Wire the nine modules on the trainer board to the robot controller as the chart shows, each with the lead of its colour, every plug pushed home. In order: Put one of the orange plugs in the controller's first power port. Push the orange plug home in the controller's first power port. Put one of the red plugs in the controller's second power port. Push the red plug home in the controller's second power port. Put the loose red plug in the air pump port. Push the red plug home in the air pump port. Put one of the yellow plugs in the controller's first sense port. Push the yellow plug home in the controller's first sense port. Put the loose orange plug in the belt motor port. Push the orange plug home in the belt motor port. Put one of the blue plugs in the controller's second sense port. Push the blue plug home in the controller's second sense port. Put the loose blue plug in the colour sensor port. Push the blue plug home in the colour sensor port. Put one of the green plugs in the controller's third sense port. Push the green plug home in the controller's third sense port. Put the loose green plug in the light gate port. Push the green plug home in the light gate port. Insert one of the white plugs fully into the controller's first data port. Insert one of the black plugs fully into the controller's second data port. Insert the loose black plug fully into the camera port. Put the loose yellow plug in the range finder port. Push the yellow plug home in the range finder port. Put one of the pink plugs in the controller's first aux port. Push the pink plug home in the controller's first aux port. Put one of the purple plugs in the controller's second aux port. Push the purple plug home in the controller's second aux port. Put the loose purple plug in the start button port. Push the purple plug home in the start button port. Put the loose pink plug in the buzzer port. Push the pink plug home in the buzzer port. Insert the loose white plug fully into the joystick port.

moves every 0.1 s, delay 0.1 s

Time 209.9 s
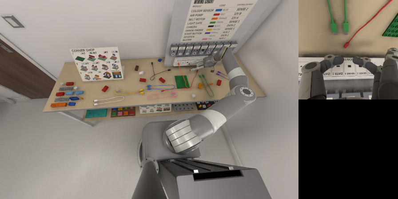C562 R631684442489590543401494488023t500476658i530617664m500522660r470625656e620617316 E496562

R500504501500501500500i500505496
R499510502500502500500i500506495
R498518503500504500500i500506495
R498525504500505500500i500505496
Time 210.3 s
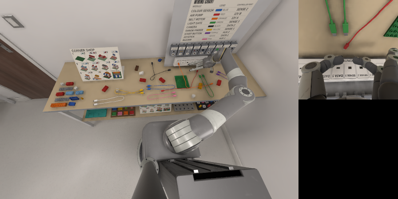C562 R631687443490590543401494491023t500476658i530619662m500522660r470625656e619618316 E496562

R498529506500506500500i500505496
R499530507500506500500i500504496e494519507
R498526506500505500500
R499520506500504500500i500503497
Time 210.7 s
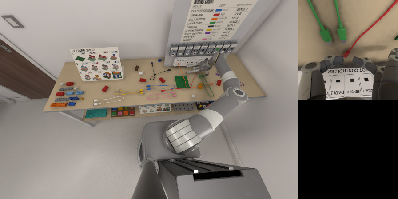C562 R630700446493590543400493499023t500476658i530622660m500522660r470625656e618624319 E496562

R499512505i500503497
R500507504
R501504502
R500503501i500499500
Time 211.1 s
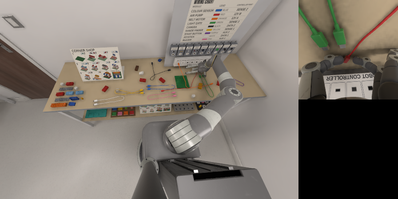C562 R630705448494590544400493502023t500476658i530621660m500522660r470625656e615628322 E496562

Ri500500499
hold
Ri500505496
hold
Rt500504500i500505495m500496500
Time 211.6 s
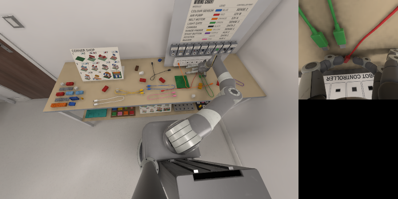C562 R630705448494590544400493502023t500476657i530622660m500522660r470625656e615628322 E496562

Rt500504501i500503497m500495500
R499501500i500502498m500495500
Rt500503501i500502498m500495500
Rt500503500m500495500
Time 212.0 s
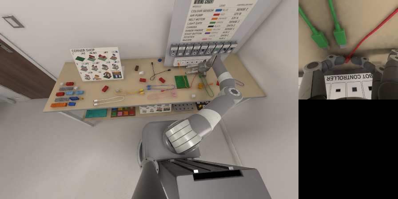C562 R630705448495590544400493502014t500480658i530623659m500517660r470625656e615628322 E496562

Rt500503500m500499500
Rt500502498i500501499m500495497r500498501
Rt500508495i500498501m500485491r500494506
Rt500513492i500495505m500477485r500493506
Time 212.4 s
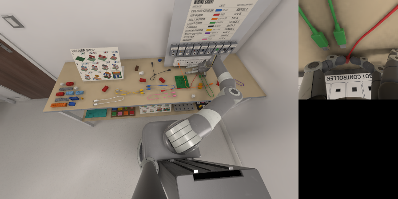C562 R630705448495590544400493502010t500482657i530623659m500514659r470623658e615628322 E496562

Rt500514491i500491507m500477485r500492506
Rt500516491i500490508m500476486r500492506
Rt500516491i500492506r500492506
Rm500476485r500492505
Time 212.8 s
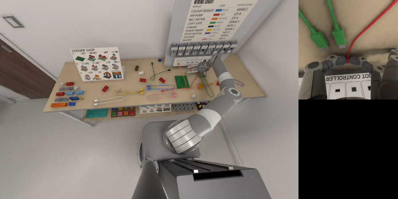C562 R630705448494590544400492502006t500482657i530620661m500512659r470614665e615628322 E496562

R501502501t500516490i500489508r500492505
Rr500492505
Rr500492505
R502504500r500492504
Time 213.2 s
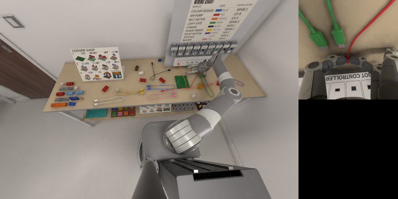C562 R630705448492590543400491501006t500483657i530615665m500512659r470604672e615628322 E496562

R502502498
R503498495i500493505r500496502
R503494491r500497501
R503490488
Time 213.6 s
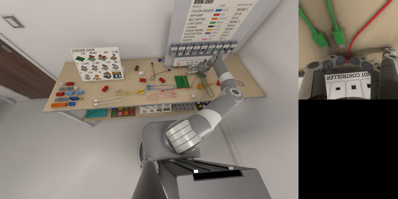C562 R630704446493590544400491502006t500483657i530610669m500512659r470597675e616627321 E496562

R502486485
R501483484t500515491m500478486r500499501
R501483484t500512493i500502499m500483490r500497502e511491482
R502485486t500508496i500501499m500488494r500494502e508494485
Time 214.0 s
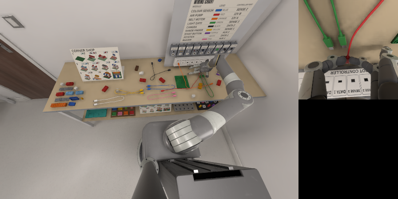C562 R630697440495590544400493502006t500483657i530604673m500512659r470595676e621623313 E496562

R501492491t500509495i500502499m500487493r500497501
R500497498t500511494i500502499m500484491r500501499
Rt500509495i500499500m500487493
Rt500507496i500501499m500490495
